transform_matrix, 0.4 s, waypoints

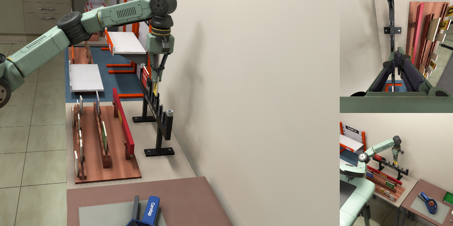R 765 -116 1091, -1 0 -100, -99 14 1, 4. Base. Camera 318 -1165 1530, 39 80 -45, 91 -39 9
matrix: -0.139 -0.990 -0.009 0.765 -0.990 0.139 -0.002 -0.116 0.003 0.009 -1.000 1.091; gripper: 0.004
base: 0.000 0.000 0.000

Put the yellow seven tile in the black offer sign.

matrix: -0.138 -0.990 0.004 0.781 -0.990 0.138 0.000 -0.119 0.000 -0.004 -1.000 1.084; gripper: 0.000
